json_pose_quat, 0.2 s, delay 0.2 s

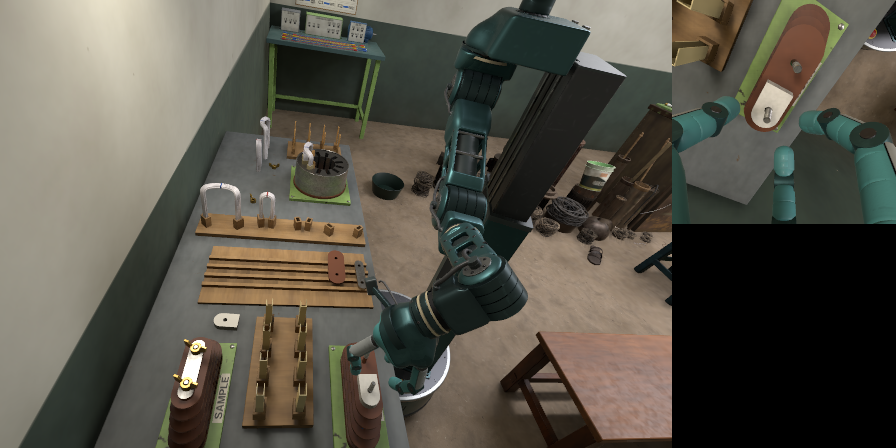R 101 588 173, 3 -2 -100, -93 -38 -2, 48, tips 0 -50 153, 21 12 153, -20 11 153. Base. Camera 176 898 699, 14 -76 -64, -94 -31 16
{"arm": {"position": [0.101, 0.588, 0.173], "rotation": [0.000, 0.829, -0.559, 0.019], "gripper": 0.048, "thumb": [0.000, -0.050, 0.153], "index": [0.021, 0.012, 0.153], "middle": [-0.020, 0.011, 0.153]}, "base": [0.000, 0.000, 0.000]}

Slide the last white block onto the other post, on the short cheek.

{"arm": {"position": [0.101, 0.588, 0.189], "rotation": [-0.001, 0.829, -0.559, 0.003], "index": [0.020, 0.012, 0.153], "middle": [-0.020, 0.012, 0.153]}}
